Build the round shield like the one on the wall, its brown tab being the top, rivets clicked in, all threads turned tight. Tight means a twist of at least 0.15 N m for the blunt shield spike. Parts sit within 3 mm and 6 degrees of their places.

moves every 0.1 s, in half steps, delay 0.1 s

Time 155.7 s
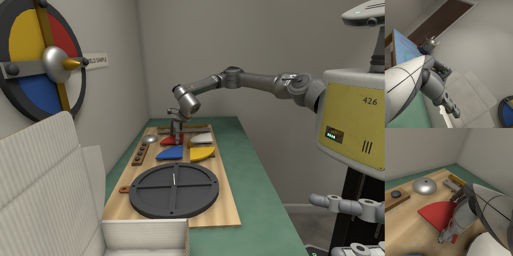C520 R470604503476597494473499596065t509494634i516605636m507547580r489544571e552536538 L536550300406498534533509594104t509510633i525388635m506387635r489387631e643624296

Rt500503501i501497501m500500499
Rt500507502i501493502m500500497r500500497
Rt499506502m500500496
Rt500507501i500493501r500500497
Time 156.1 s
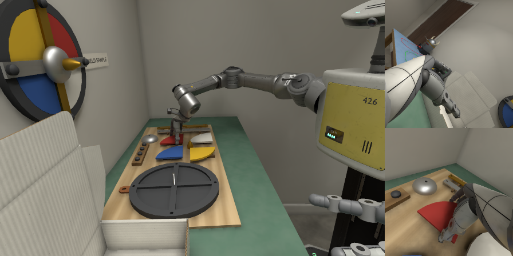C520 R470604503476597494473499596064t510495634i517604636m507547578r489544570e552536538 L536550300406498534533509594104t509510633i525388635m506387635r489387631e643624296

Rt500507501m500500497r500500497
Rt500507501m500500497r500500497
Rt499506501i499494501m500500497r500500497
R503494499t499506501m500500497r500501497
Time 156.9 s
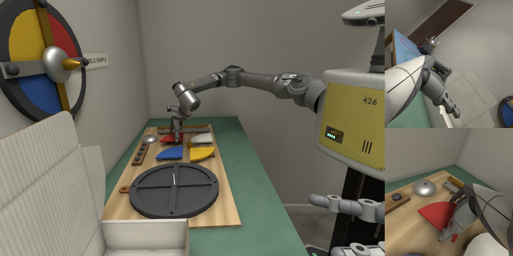C520 R470600503476597494473499596062t510497635i516603636m507547570r489545563e552535539 L536550300406498534533509594104t509510633i525388635m506387635r489387631e643624296

R501442496500502500500t499505501
R501434490t499505500
R499440460t499505500
R496456427t499505500
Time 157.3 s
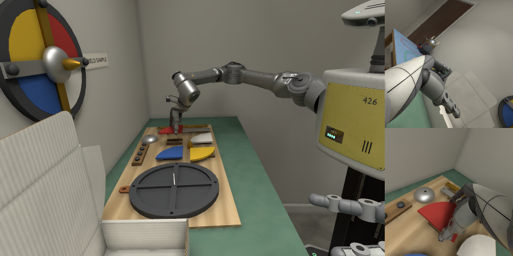C520 R470588501476597494474499596061t510497635i516603636m507548570r489545562e552531538 L536550300406498534533509594104t509510633i525388635m506387635r489387631e643624296

R492476402t499505501i501495501
R491492393t499505501
R492498391t498505501e428512432
R493498392t498505500i500495500e429490424
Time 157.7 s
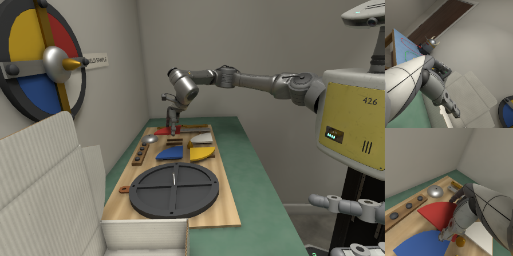C520 R468584482476597494474499596061t510498635i517602637m507548570r489545562e541534530 L536550300406498533533509594104t509510633i525388635m506387635r489387631e643624296

R493496392t498505500e433476419
R493498394t498505500e440466417
R493498394t499506501i500495501e444466412
R493496394t499506501e448460406
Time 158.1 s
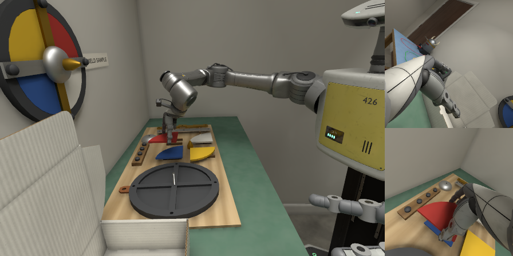C520 R466584460476597495474499597060t510498634i517601636m507548570r489545562e528530514 L536550300406498533533509594104t509510633i525388635m506387635r489387631e643624296

R493498394498502499500t499506501i500494501e453456399
R493498394t499506500e460456397
R493498394t498506500i500494500e466456391
R493502398t498506500e472468393
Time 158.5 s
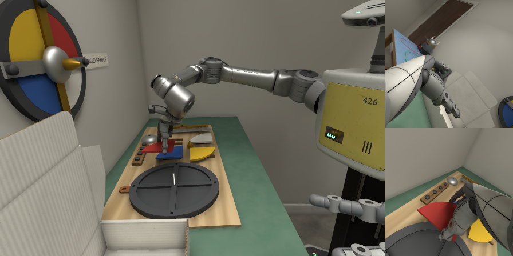C520 R464584437476597494475499597059t510499634i517601636m507548570r489545562e518521494 L536550300406498533533509594104t509510633i525388635m506387635r489387631e643624296

R494520413t498506500
R497542431t499507501i500494501
R499556461t499507501
R500552487t499507501i500493501
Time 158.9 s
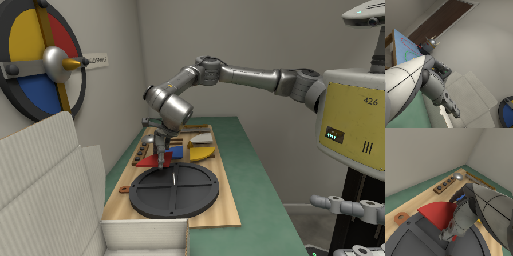C520 R463590420477597495475499597058t510499634i517600636m507548570r489545562e513520475 L536550300406498533533509594104t509510633i525388635m506387635r489387631e643624296

R501532503t498507500i500493500
Rt498507500
Rt498507500
Rt498506500i500495500
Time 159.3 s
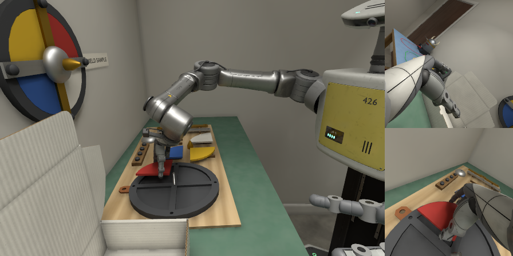C520 R463596419476597494475500597058t510500634i517600636m507548570r489545562e512524473 L536550300406498534533509594104t509510633i525388635m506387635r489387631e643624296

Rt498504500i500497500m500500501r500500501
Rt498503500i500498500m500500502r500500502
Rt498502500m500499503r500499503
R502500505t498501500i499499500m500499503r500499503
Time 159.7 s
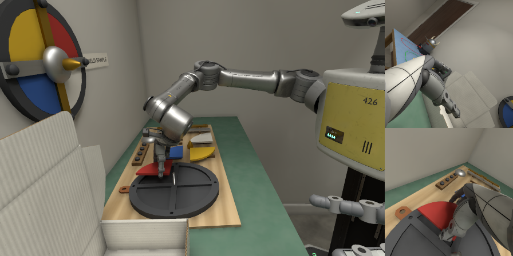C520 R462596419476597494475500597058t510500634i517600635m507548571r489545563e512524473 L536550300406498534533509594104t509510633i525388635m506387635r489387631e643624296

Rt499501500m500499503r500499503
Rt499501500m500500503r500500503
R502498501t499501500m500500503
Rt499501500i501500500r500500502
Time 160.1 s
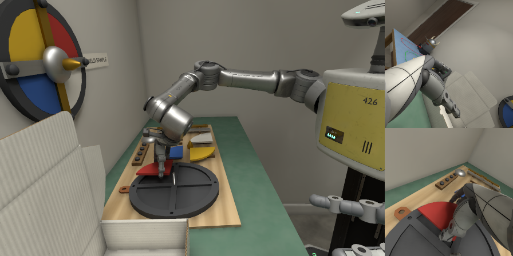C520 R463596420476597494475500597058t510499634i516600635m507547575r489544567e512524474 L536550300406498534533509594104t509510633i525388635m506387635r489387631e643624296

R502504501502498501500t499501500m500500502
R502516501502496501500t499501500
R502524501t500503500i500497500r500499501
R502522501500498500500t499503500
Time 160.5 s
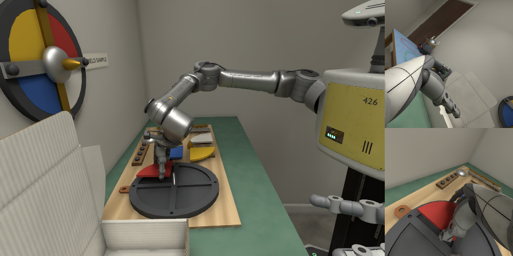C520 R463599420476597495473499596059t510499634i517601635m507547578r489544568e512525473 L536550300406498534533509594104t509510633i525388635m506387635r489387631e643624296

R502514501t500501500i500499500
Rt500499500i500501500r500501499
hold
Rt500499500i500501500
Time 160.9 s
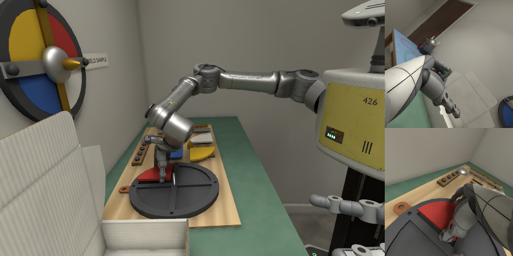C520 R463601419476597494473499596060t510498633i517602635m507547578r489544569e511527473 L536550300406498534533509594104t509510633i525388635m506387635r489387631e643624296

Rt500499500i500502500
Rt500498500i500502500
Rt499495500i500505500
Rt499493500i500508500m500500501r500499502
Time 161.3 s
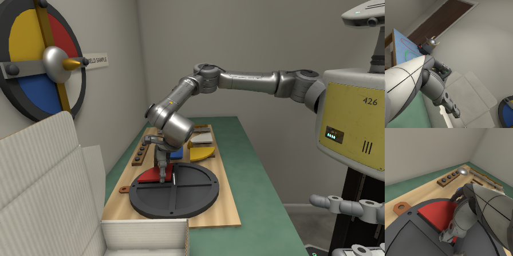C520 R463601419476597494473499596063t510496633i517604635m507547578r489544568e511527473 L536550300406498534533509594104t509510633i525388635m506387635r489387631e643624296

Ri500508499m500500502
Rr500499502
Ri500501500
Rm500500501r500500501
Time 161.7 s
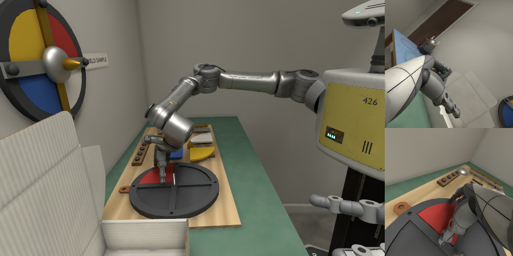C520 R463601419476597494473499596074t509490633i517613634m507547579r489543570e511527473 L536550300406498534533509594104t509510633i525388635m506387635r489387631e643624296

hold
hold
R504500499
R510500495
